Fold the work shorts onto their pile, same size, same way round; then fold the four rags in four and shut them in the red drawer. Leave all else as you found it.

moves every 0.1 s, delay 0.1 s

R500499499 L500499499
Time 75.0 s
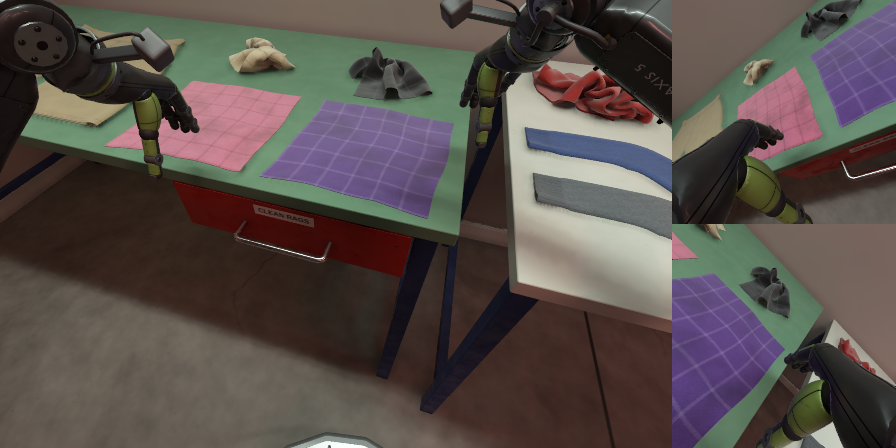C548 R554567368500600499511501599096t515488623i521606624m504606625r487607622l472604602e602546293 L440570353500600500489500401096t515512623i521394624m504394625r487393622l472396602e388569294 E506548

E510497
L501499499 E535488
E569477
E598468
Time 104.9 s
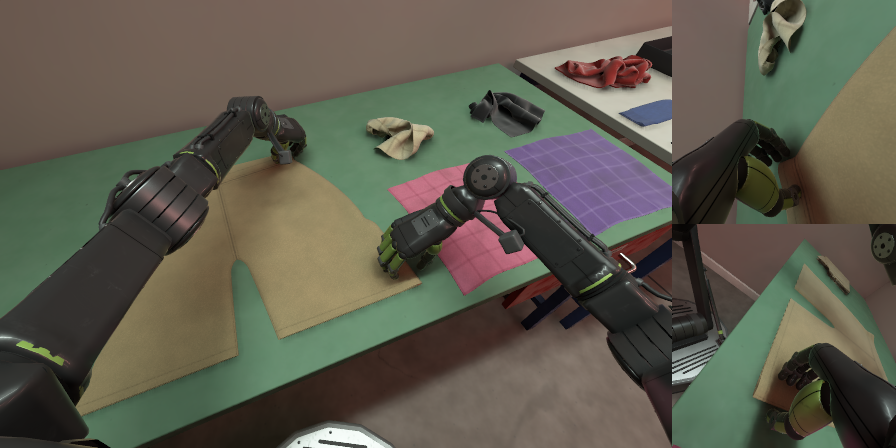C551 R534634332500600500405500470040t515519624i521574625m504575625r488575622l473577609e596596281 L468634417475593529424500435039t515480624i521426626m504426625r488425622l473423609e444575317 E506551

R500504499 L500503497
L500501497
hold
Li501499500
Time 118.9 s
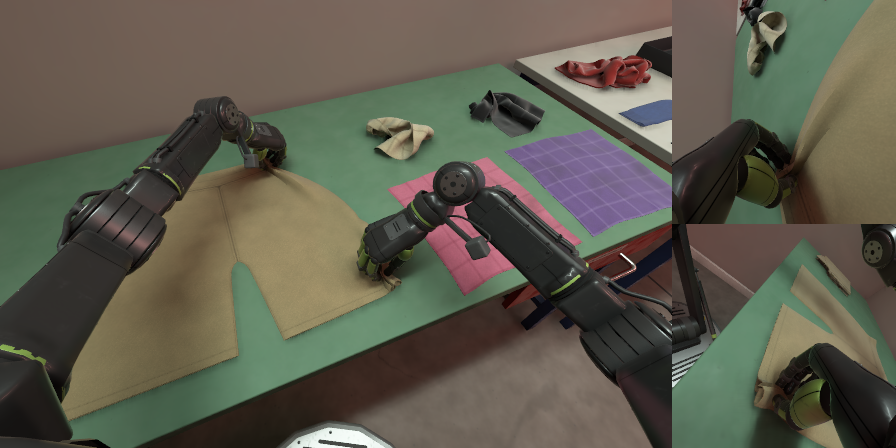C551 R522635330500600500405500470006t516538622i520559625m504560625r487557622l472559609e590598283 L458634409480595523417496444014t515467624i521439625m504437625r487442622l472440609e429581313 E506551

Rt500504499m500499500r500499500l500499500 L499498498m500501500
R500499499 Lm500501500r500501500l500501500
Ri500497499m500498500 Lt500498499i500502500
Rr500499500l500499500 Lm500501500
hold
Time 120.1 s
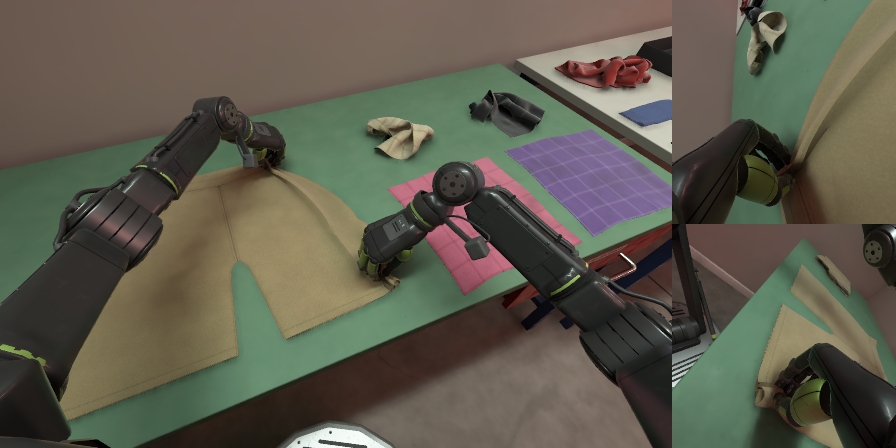C551 R522635330500600500405500470000t515541622i521557625m504556624r487554622l472556609e590598283 L457634409480595523417496444007t515463623i521441625m504441625r487444622l473443609e429581313 E506551

Ri499492497m500497499r500498500
Rt501512496l500499500 Lt501493498
Ri499491497 Lm500502500
R500499499 L500498498t502492498i499506499
R499496498m500497499r500499500l500499500 L499497498i499507498
R497493497 L498495498t502491497m500503499r500501500l500501500
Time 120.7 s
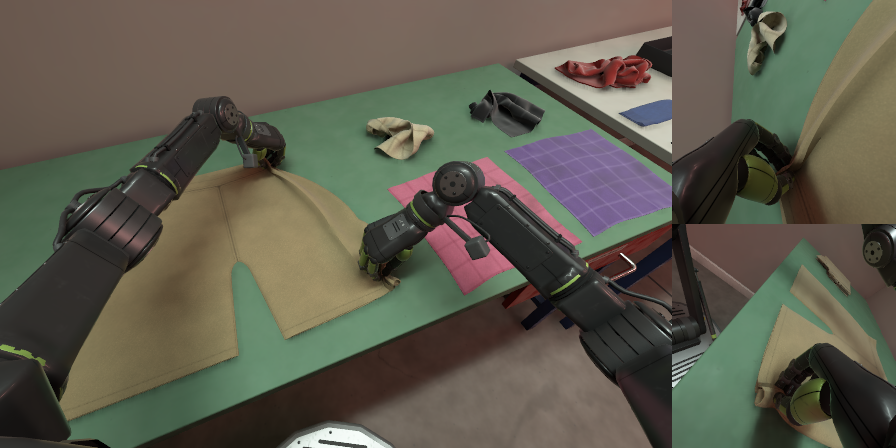C551 R522634330500600500405500470000t515542623i520557625m504555624r487552622l472554609e590598283 L457634409480595523417496444005t514461623i521441625m504441625r487445621l472444609e428581313 E506551

R495487497i500490497m501496499 L496491497i499508497r500502500
R493483497 L495489496t502490497m500503499
R492481496t502513495 L495489496m500503499
R492482495r500499500l500499500 L495489497i500508498
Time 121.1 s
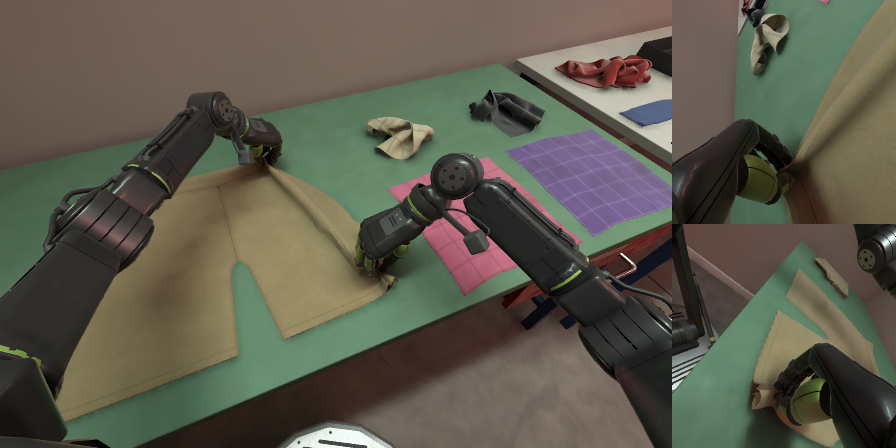C551 R519628329500600500405500470000t516541623i521556626m504555625r487551622l472553609e589597285 L455630408480595523417496444004t514461623i521442625m504442625r487447621l472445609e425581312 E506551

R493482496m500496498 L496488498t502489496i500509497m500504499l501501500
R493482496e498492507 L497488497r500501500
R493482496 L496489497t502488496i499510497
R493482496 L495489497l500501500
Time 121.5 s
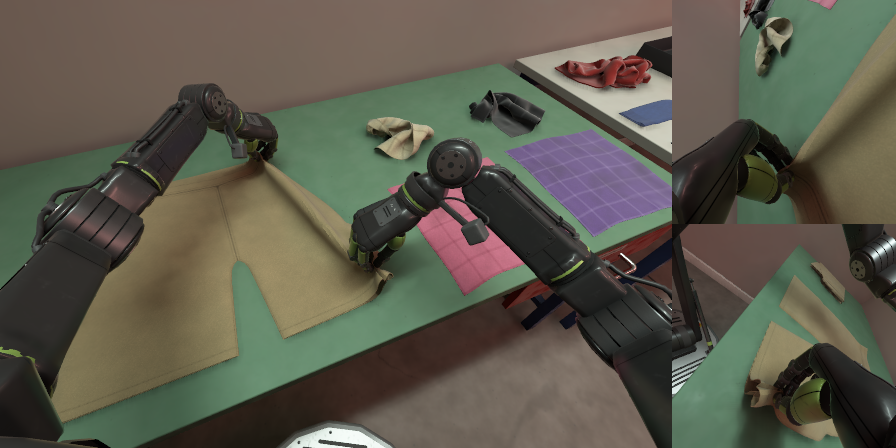C551 R516621327500600500405501470000t516541623i521556626m504555625r487550622l472552609e588594288 L453626407479595523417496444003t514461623i521442625m504443625r487447621l473445609e422580312 E506551

R492482496 L496488497
R493483496 L496488497t503486495i499510496m500505498r500501500l500501500
R495485496 L497491497
R497489497 L498493498i500511496
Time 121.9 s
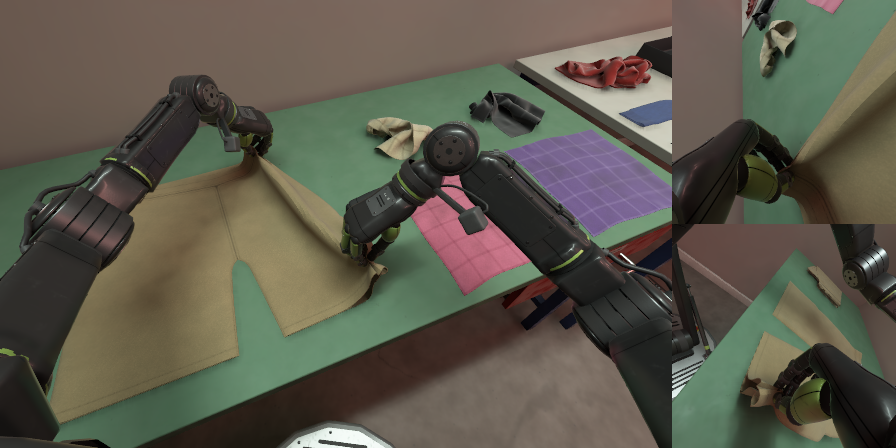C551 R513615326501600500405501470000t516541623i521556626m504555625r487550622l472552609e587592290 L452622406480595523417496444003t514461623i521443626m504443625r487448621l473446609e421579312 E506551

R498494498 L499496498
hold
L501499498
Lr500501500
hold
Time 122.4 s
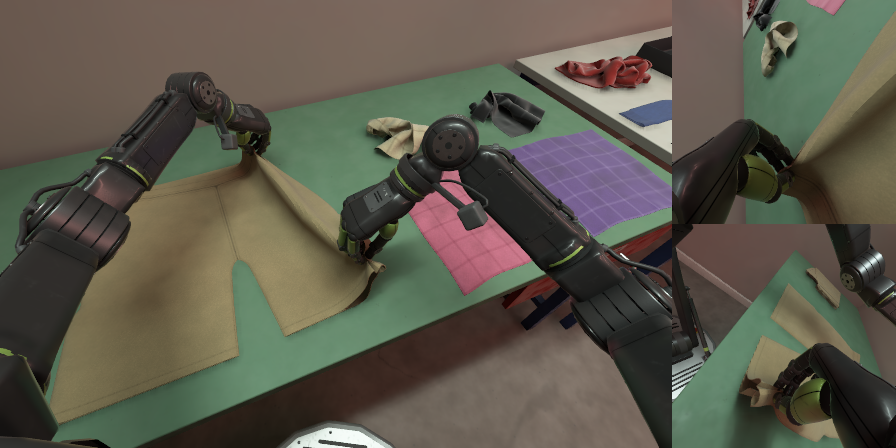C551 R512613326500600500405501470000t516541623i521556626m504555625r487550622l472552609e586591291 L451621406480595523417496444003t515461623i522443626m503444625r487449621l473447609e420579311 E506551

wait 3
R501499499
R499497498500500501500 L500497498
R495493497499500502500 L498495498l500501500
R490487494499500502500 L494492497
R485482492499500503500 L492489495
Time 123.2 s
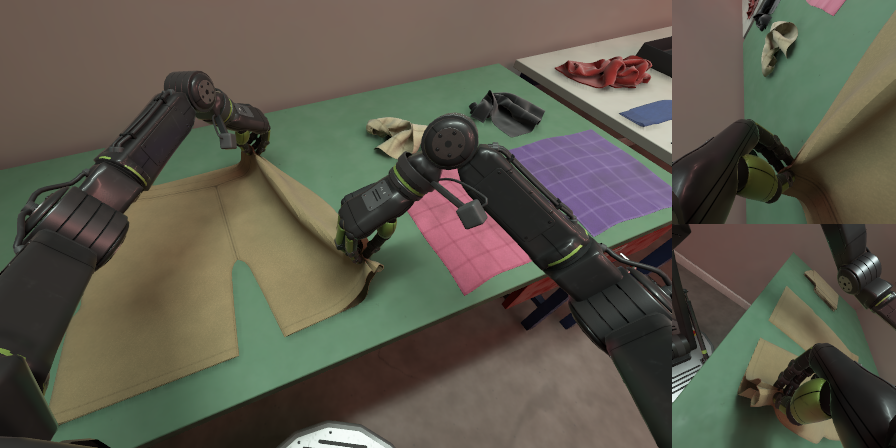C551 R510611325499600499404499470000t516541623i521556626m504555625r487550622l472552609e586591291 L451621406480595523417496444003t515461623i522443626m503444625r487449621l473447609e419578311 E506551

R481480491499500504500 L490488494
R480479491499500504500 L490489494
R481479491499500504500 L490488495
R481479491499500504500i499490496 L491488495
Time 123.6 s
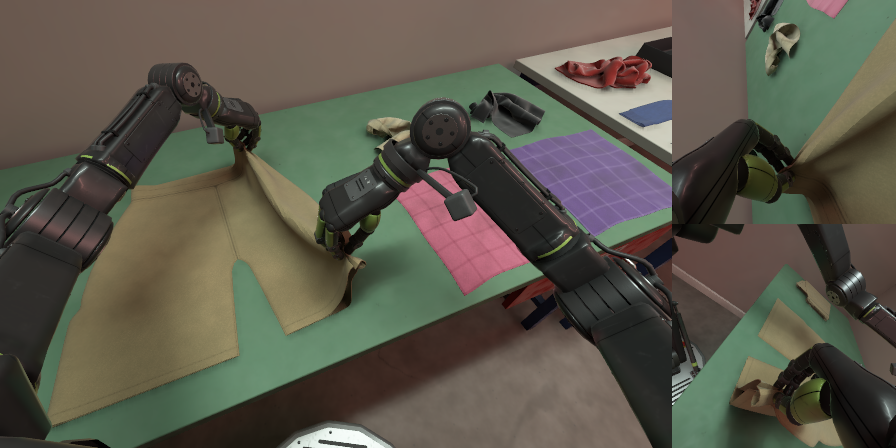C551 R501602321493600498405493470000t516541623i521556626m504555625r487550622l472552609e580590295 L446616404480595523417496444003t515461623i522443626m503444625r487449621l473448609e414577310 E506551

R481479490499500504500 L491489495
R481479490499500504500 L490490495
R481480490499500504500 L490489494
R480479490499500504500 L490489494
